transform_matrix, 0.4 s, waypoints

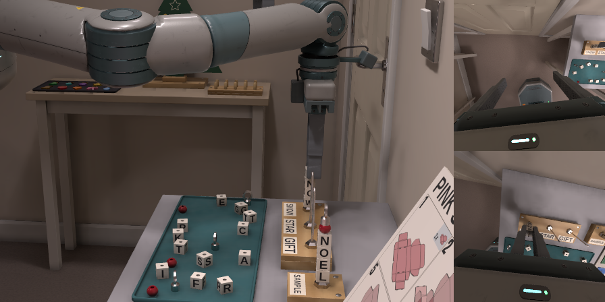R 733 -377 102, 0 0 -100, -14 -99 0, 17. L 690 -3 314, 0 0 -100, 0 -100 0, 128. Camera 485 -1440 468, 8 95 -29, 100 -9 0
right matrix: 0.990 -0.144 -0.001 0.733 -0.144 -0.990 0.002 -0.377 -0.001 -0.002 -1.000 0.102; gripper: 0.017
left matrix: 1.000 0.001 -0.002 0.690 0.001 -1.000 0.002 -0.003 -0.002 -0.002 -1.000 0.314; gripper: 0.128

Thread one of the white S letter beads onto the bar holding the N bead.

right matrix: 0.990 -0.144 -0.001 0.734 -0.144 -0.990 0.002 -0.377 -0.001 -0.002 -1.000 0.101; gripper: 0.028
left matrix: 1.000 0.002 -0.001 0.691 0.002 -1.000 0.001 -0.004 -0.001 -0.001 -1.000 0.314
